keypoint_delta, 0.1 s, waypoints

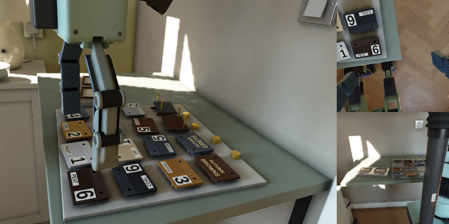R -86 166 310, 0 100 0, 51 0 -86, 138. Base. Camera 319, 4 37 93, 99 -11 0

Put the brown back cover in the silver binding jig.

R500500500 B507502500
